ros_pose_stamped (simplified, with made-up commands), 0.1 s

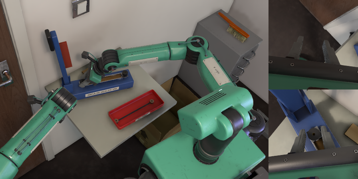R 682 101 94, 33 48 -81, 84 -55 1, 36. L 511 345 178, 30 29 -91, 69 -72 0, 46. Base. Camera -93 466 1216, 45 -40 -80, -53 -84 12
right_pose: {position: {x: 0.6816, y: 0.1015, z: 0.0939}, orientation: {x: -0.837, y: -0.454, z: -0.271, w: 0.140}}
right_gripper: {position: 0.0355}
left_pose: {position: {x: 0.5106, y: 0.3447, z: 0.1775}, orientation: {x: -0.906, y: -0.366, z: -0.198, w: 0.082}}
left_gripper: {position: 0.0458}
base: {forward: 0.0000, left: 0.0000, turn_left: 0.000}

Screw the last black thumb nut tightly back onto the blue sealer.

right_pose: {position: {x: 0.6827, y: 0.1003, z: 0.0928}, orientation: {x: -0.753, y: -0.583, z: -0.244, w: 0.182}}
left_pose: {position: {x: 0.5107, y: 0.3447, z: 0.1773}, orientation: {x: -0.906, y: -0.366, z: -0.198, w: 0.083}}
base: {forward: -0.0001, left: -0.0002, turn_left: 0.000}
